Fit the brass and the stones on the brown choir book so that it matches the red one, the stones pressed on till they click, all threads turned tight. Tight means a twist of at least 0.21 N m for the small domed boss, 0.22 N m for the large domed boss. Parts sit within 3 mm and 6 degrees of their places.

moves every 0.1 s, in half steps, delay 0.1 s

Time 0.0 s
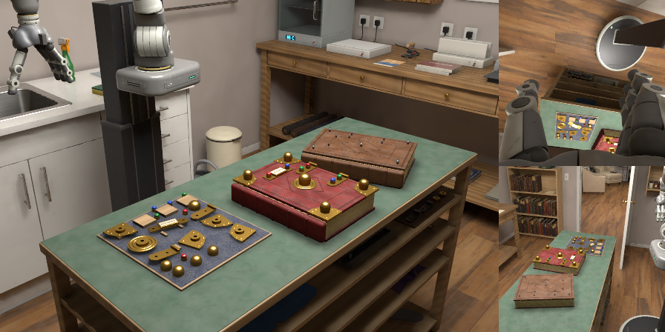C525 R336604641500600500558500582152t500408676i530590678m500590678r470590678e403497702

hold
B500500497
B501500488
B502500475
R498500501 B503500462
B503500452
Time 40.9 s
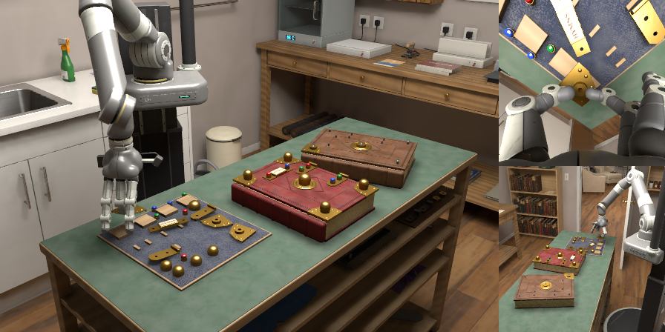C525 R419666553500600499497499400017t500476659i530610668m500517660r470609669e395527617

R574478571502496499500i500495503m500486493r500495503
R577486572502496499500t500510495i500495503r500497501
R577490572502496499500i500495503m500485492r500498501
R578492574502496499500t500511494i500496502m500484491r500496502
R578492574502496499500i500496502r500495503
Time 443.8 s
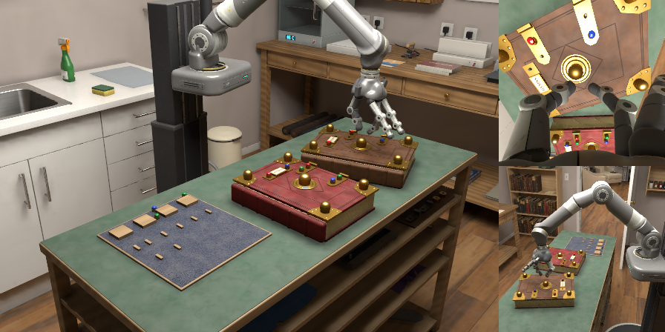C525 R597650659500600500564500423022t500476676i530624658m500522678r470624657e528525700

R405504447501498502500
R405504447500498500500
R404504445500498500500
R404506445501498502500
R406506447501498502500
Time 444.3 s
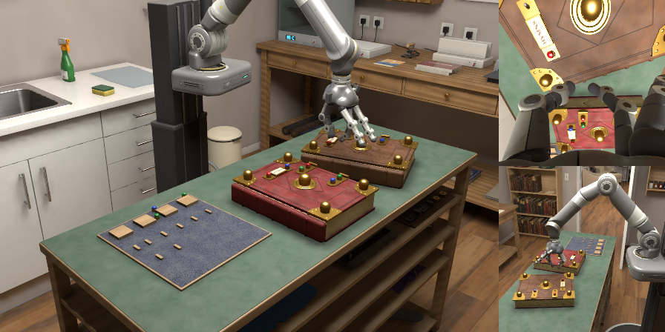C525 R571651644501600500566500425022t500476676i530624658m500522678r470624657e515517693

R406504447
R405506447500498500500
R404506445500498500500
R404504445499498503500
R405504447499498503500
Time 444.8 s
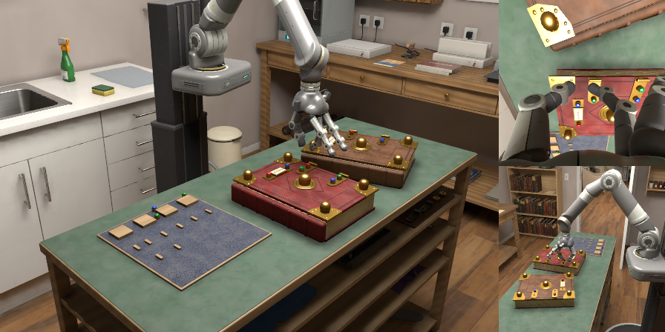C525 R544652629500600500567500426022t500476676i530624658m500522678r470624657e503514686

R406504447500498500500
R404506445500498500500
R404506445
R405506447500498500500
R406504447e452508466
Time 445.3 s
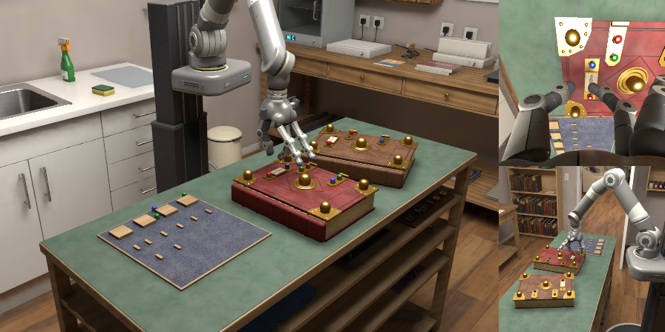C525 R518654615500600500569500427022t500476676i530624658m500522678r470624657e492513678

R405504447501498502500
R405506447
R406506445498498501500
R405504447
R405504447500498500500
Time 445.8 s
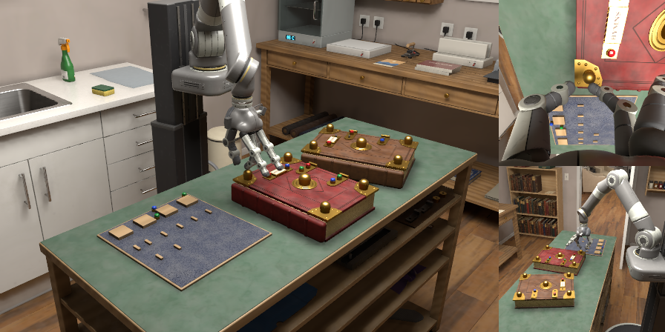C525 R492655600500600500570500429022t500476676i530624658m500522678r470624657e479516670

R404504445500498500500
R404506445498498501500
R405506447498498501500
R406506447
R406506447500498500500
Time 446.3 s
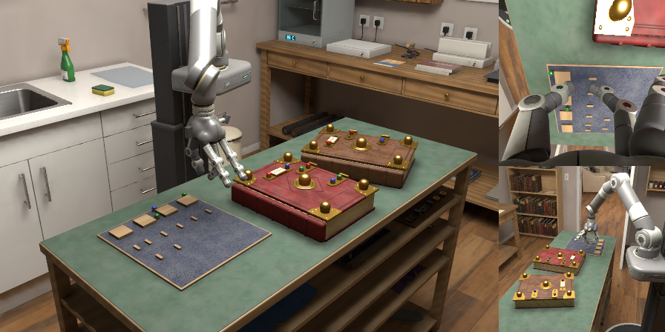C525 R465657585500600500572500430022t500476676i530624658m500522678r470624657e467523661

R405508447
R405516447498498501500
R412528449498498501500
R426544459
R444556467
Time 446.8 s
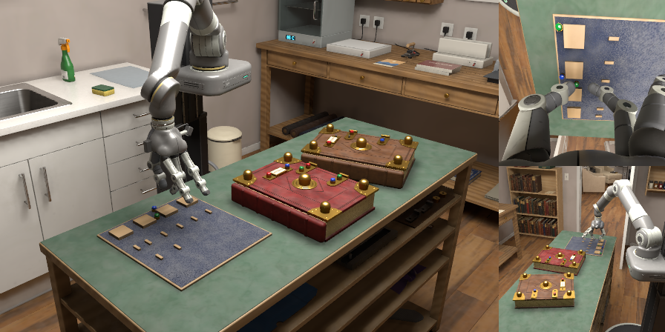C525 R440662571500600501573500432022t500476676i530624658m500522678r470624657e454535652

R465552481
R487542492498498501500
R497522499
hold
hold
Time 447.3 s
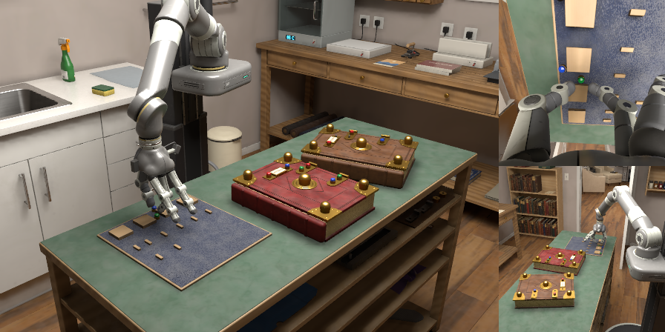C525 R433672567500600500574500432022t500476676i530624658m500522678r470624657e449546646

R503500501
hold
hold
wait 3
R501514502
R501526504
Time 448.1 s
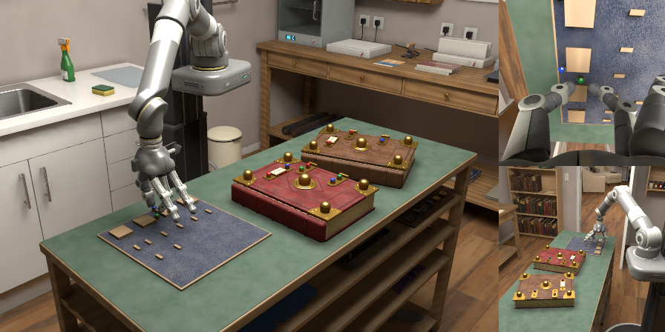C525 R433672567500600500574500432022t500476676i530624658m500522678r470624657e449546646

R501530502
R500526500
R498518501
R500510500
hold
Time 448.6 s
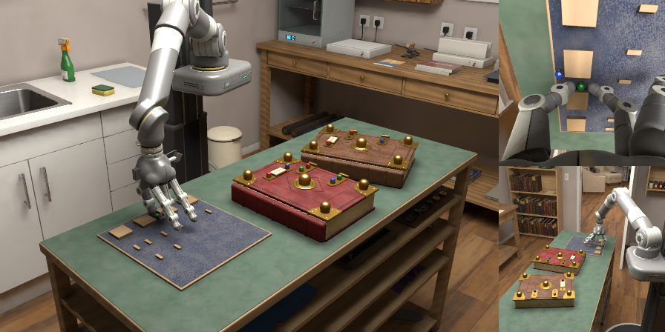C525 R433679568500600500573500432022t500476676i530624658m500522678r470624657e449550644

hold
hold
Rt500504500i500501499m500496500
Rt500505500m500495500
Rm500495500
Rt500505500m500495500
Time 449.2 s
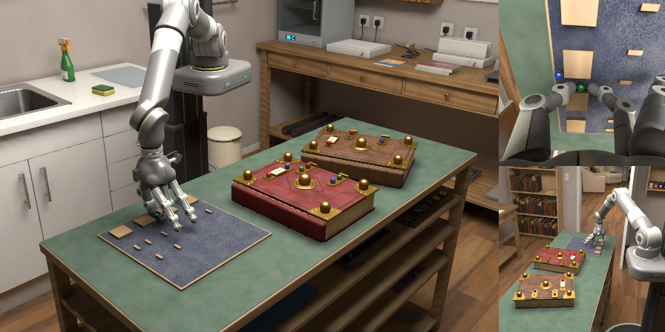C525 R434680568500600500574500432017t500478676i530623658m500519678r470624657e449550644

Rt500505500m500495500
Rt500505500m500495500
Rt500503499i500501499m500494498r500500501
Rt500509496i500498502m500485493r500496504
Rt500514493i500494505m500476488r500493506
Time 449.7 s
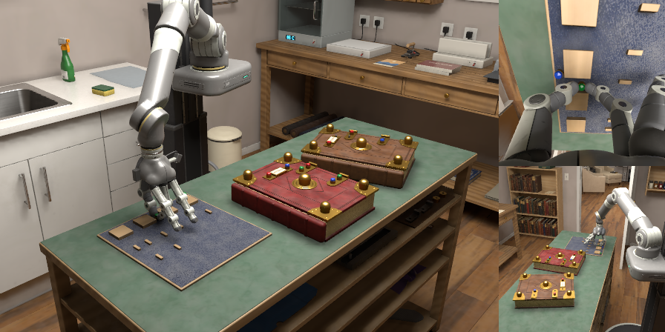C525 R433679568500600500574500432009t500482676i530623659m500515679r470625657e449550644

Rt500516492i500491507m500475487r500493506
Rt500516493i500491507m500475488r500492506
R498490501i500494504r500492506
R500476500i500497502r500492506
R503458501r500492505
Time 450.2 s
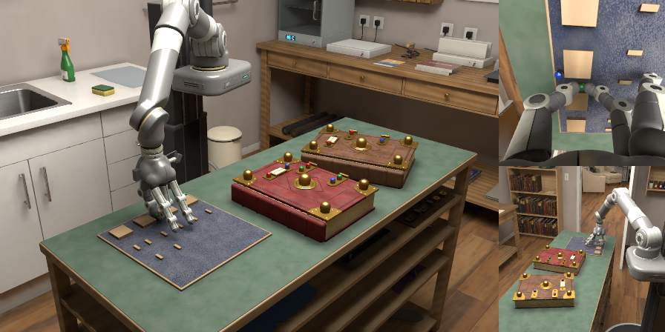C525 R433679568500600500574500432006t500484675i530609669m500513677r470614665e449549644

R508444505r500492505
R522432515r500492505
R540426522500498500500i500502498r500492505
R562434535
R578450546502496499500
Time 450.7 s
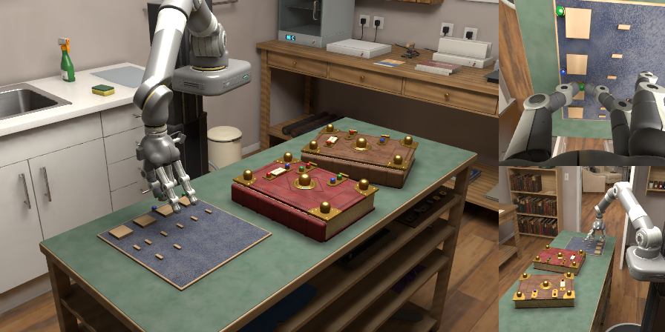C525 R438663570500600499574500433006t500484675i530605672m500513677r470602673e452537650

R589468553502496499500
R592480556502496499500
R595488557502496499500
R595492557502496499500
R596494555500496500500
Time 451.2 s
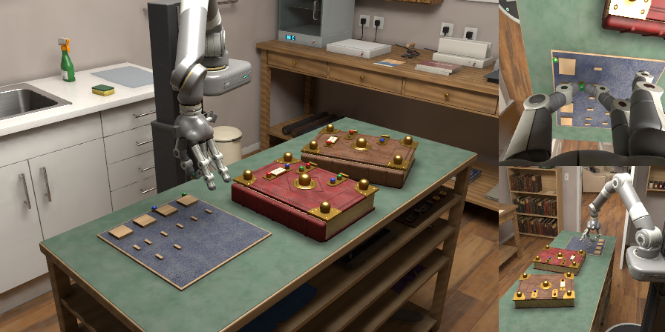C525 R462655585500600500576500435006t500484675i530602674m500513677r470599675e463523661

R596494555500496500500
R595494557502496499500
R595494557502496499500
R594494555502496499500
R595496557502496499500
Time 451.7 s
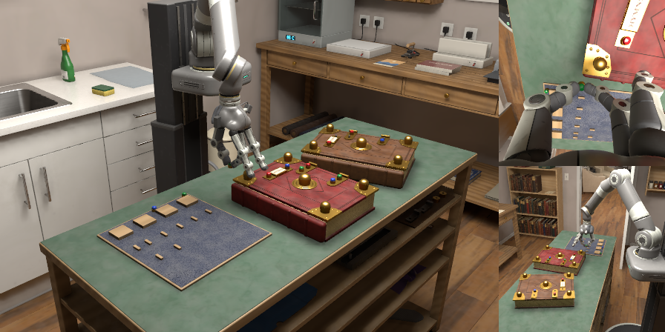C525 R488653600500600500579499438006t500484675i530602674m500513677r470599675e475515670

R595494557500496500500
R594494555500494500500
R594494555
R594494555502496499500
R595494557502496499500
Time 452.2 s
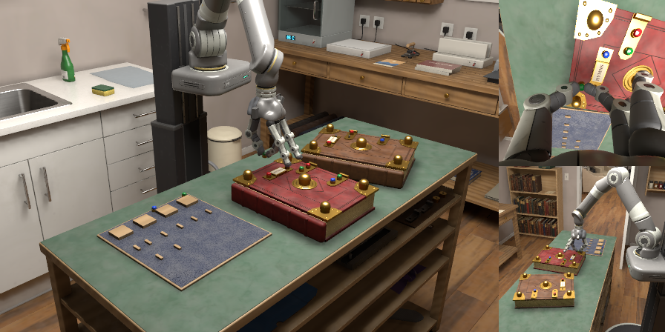C525 R515651615500600500581500442006t500484675i530602674m500513677r470599675e486512678

R595494557500496500500
R595494557500496500500
R596494555502496499500
R594494555502494499500
R594494555
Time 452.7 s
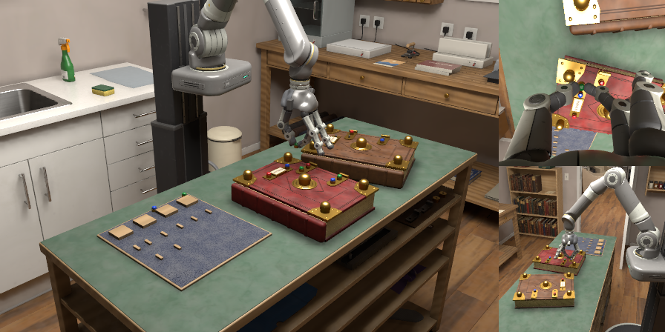C525 R541650631500600500583500445006t500484675i530602674m500513677r470599675e497511685

R595494557499496498500
R595496557499496498500
R594494555500496500500
R594494555500496500500
R595494557499496498500
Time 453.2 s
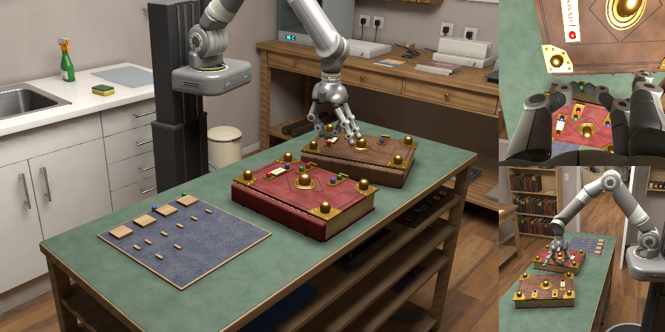C525 R567648646500600500585500448006t500484675i530602674m500513677r470599675e509514692

R595494557499494498500
R594494555
R594496555500496500500
R594496555500496500500
R594498555499496498500
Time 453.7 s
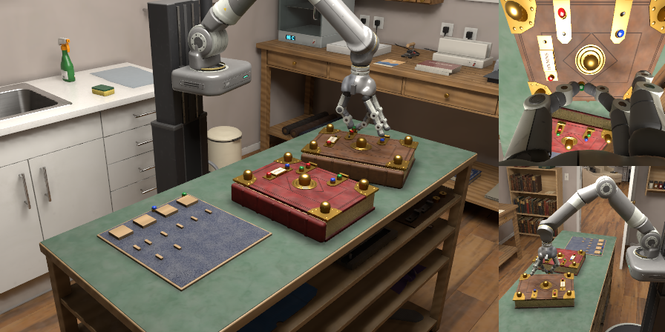C525 R594647662500600500588500452006t500484675i530602674m500513677r470599675e522520697

R592504556499496498500
R592514554501496497500
R581532547501496497500
R564546536499496498500
R538548523
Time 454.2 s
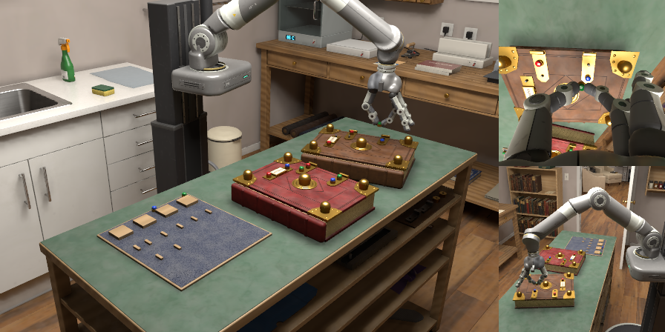C525 R619650677500600501589500455006t500484675i530602674m500513677r470599675e536533703

R516540509
R503522501
hold
hold
hold
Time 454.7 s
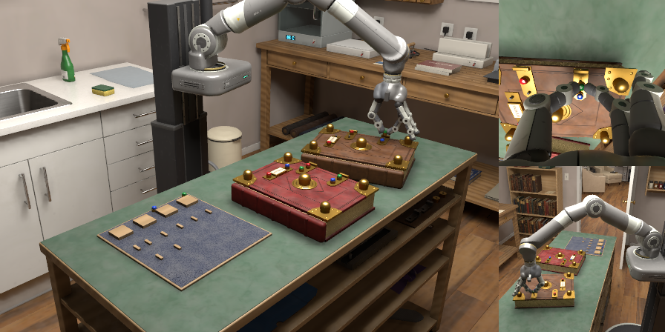C525 R624659680500600500590500456006t500484675i530602674m500513677r470599675e541540703

hold
R497500499
R497500497
hold
R500500500501500502500
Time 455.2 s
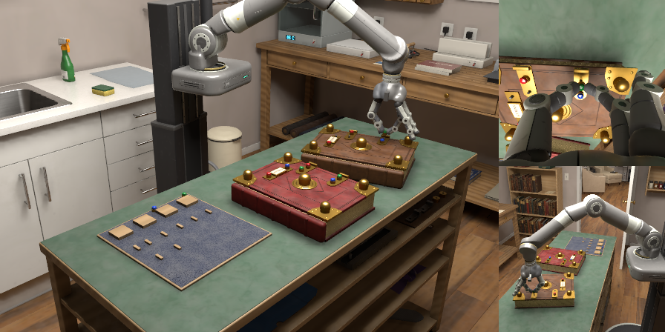C525 R624658679501600500590499456006t500484675i530602674m500513677r470599675e541539703

hold
R500500500
R500502500
R498508501
R499514503
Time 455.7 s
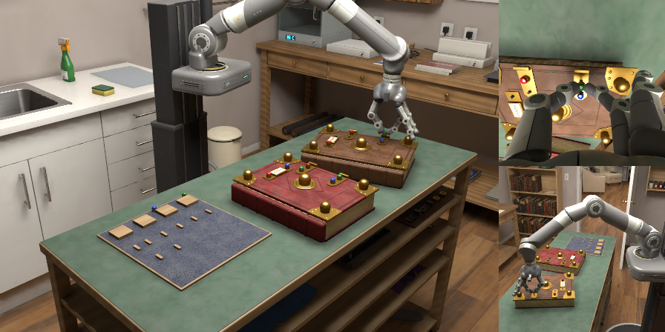C525 R624659680500600500590500456006t500484675i530602674m500513677r470599675e542540703

R499514503
R500512500
R500512500
hold
R498504501
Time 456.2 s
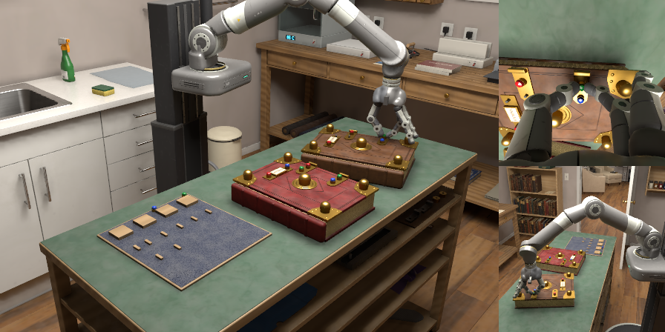C525 R624663680500600500590500456006t500484675i530602674m500513677r470599675e543542703

hold
R500500500
hold
hold
hold
Rt500508497i500503498m500487495
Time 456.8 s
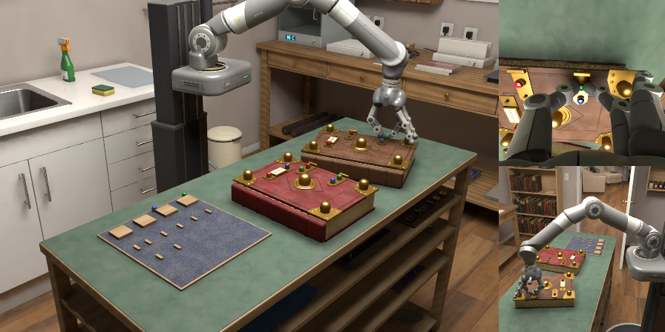C525 R624663680500600500590500456006t500484675i530602674m500513677r470599675e543542703

Rt500499500i500501500m500499500
Rt500498500m500501500
Rt500498500m500502500
Rm500501499
Rm500501500r500502499
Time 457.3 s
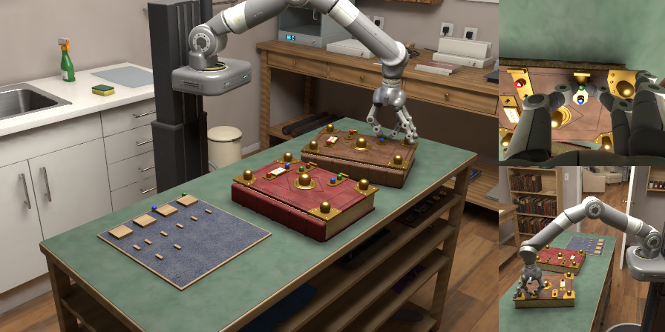C525 R624663680500600500590500456011t500482675i530602674m500516678r470599675e543542703

Rt500499500i500504498m500501500r500505497
R500498500m500501500
R500494500
R500490500i500508495r500509494
R499488498i500507495m500501500r500514490
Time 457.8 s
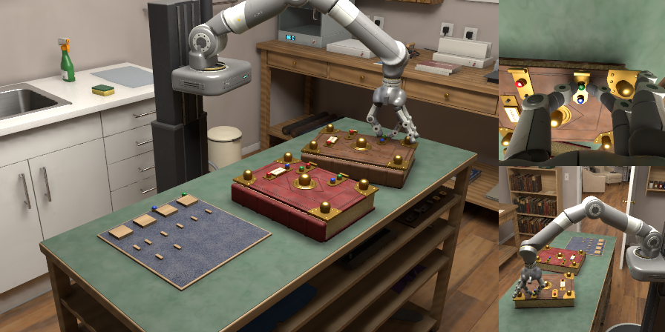C525 R624662680500600500590500456013t500481675i530604673m500517678r470604672e542542703

R499488498i500513490r500515490
R499490498t500499500i500510493r500513491
Rr500508493
Ri500514489r500504496
Ri500510491r500503497
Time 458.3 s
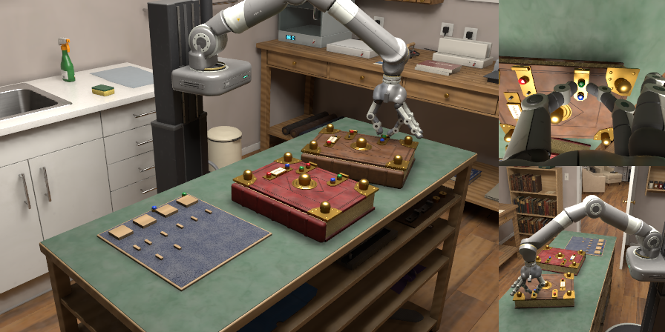C525 R623660680500600500590500456014t500480675i530615665m500518678r470621660e542541703

Ri500508493
Rt500504500m500495500
hold
Rt500504500
Rt500504500m500495500
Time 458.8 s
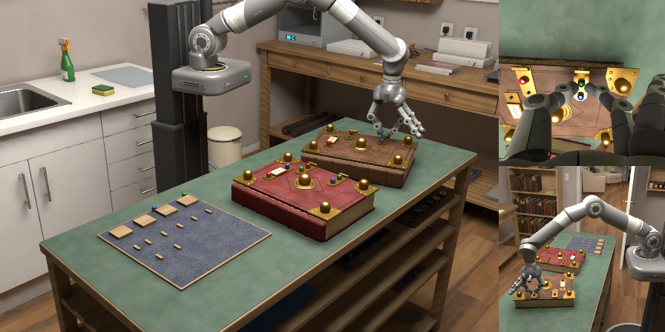C525 R624660680500600500590500456008t500483675i530622659m500514678r470621660e542541703

Rt500504500m500495500
Rt500504500m500495500
Rt500504500m500496500
Rt500504500
R500502500t500499500
Rt500508496i500501499m500485493r500502498
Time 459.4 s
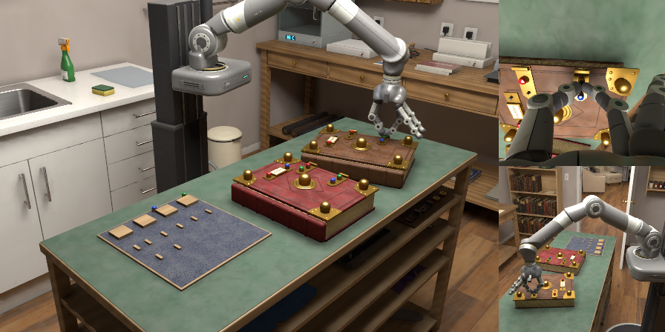C525 R624660680500600500590500456000t500488676i530622659m500509679r470621660e542541703

R500504500t500504498i500492506m500491496r500493506
R500504500t500508497i500490508m500487494r500491507
R498508501t500502499i500490507m500496498r500491507
R498514501t500508497i500499500m500488494r500498501
R498520501t500520490i500504497m500469482r500503498
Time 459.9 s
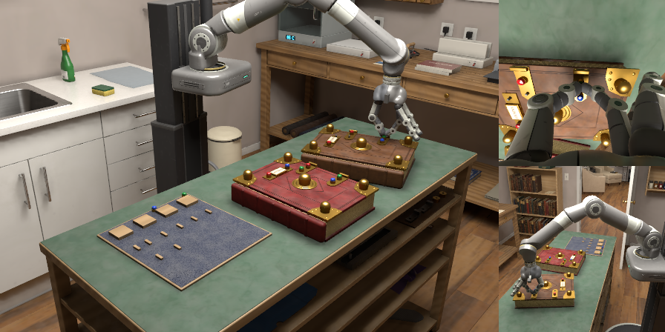C525 R624660679500600500590500456000t500488675i530610669m500507678r470611668e542541703

R496526501t500532481i500506496m500454466r500503498
R496530501t500533480i500504497m500452464r500501499
R496534501i500501499r500498501
R494536500t500531481i500499501r500497502
Rr500495503
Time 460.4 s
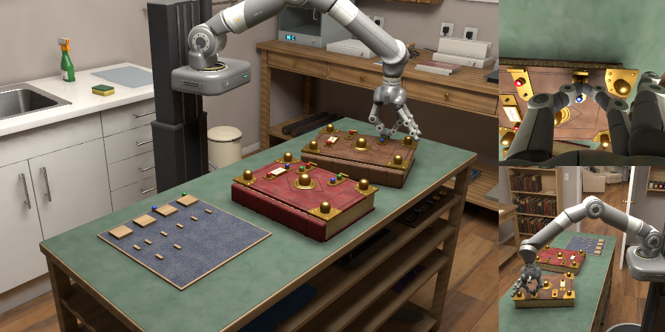C525 R624661679501600500590499456000t500490674i530608670m500506676r470610669e543542703

Ri500502499m500452465r500495503
hold
Rr500496502
R494528502t500527484i500502499m500457470r500499500
R494516502t500512493i500509494m500478487r500509494
R494504502t500493500m500505499r500519487
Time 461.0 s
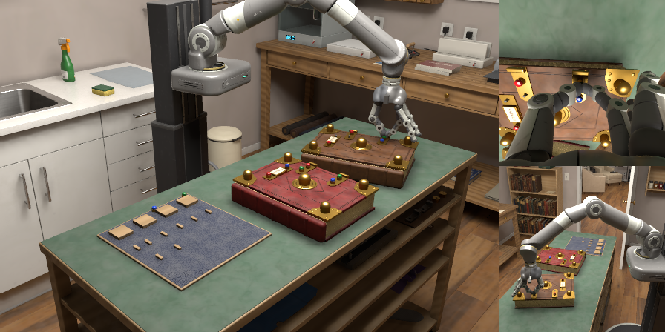C525 R624661679501600500590499456000t500490674i530608671m500507676r470603673e542542703

R496492499t500486502i500514489m500515502r500519486
R493474498
R488456496500498500500t500490502m500511502
R469450486500494500500i500505496r500504496
R441454472500490500500i500503497
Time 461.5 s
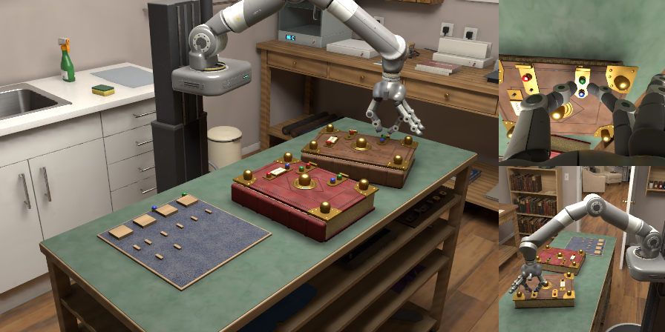C525 R622656679500600500590500456019t500478676i530622660m500520678r470621660e540538703

R417466460500486500500
R403480456500484500500r500504496
R401494455501482502500r500503497e439452471
R401504455501482502500
R400508453501482502500
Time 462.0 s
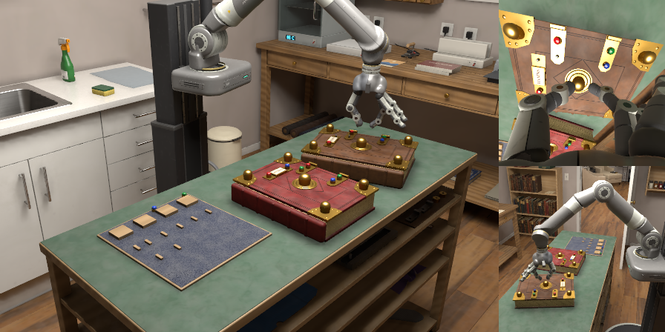C525 R600648669501600500595499469023t500476676i530624657m500522678r470621660e525522698

R398508454501482502500
R399506456501484502500r500503497
R401506455501484502500
R400508453500482500500
R400508453500482500500r500503497
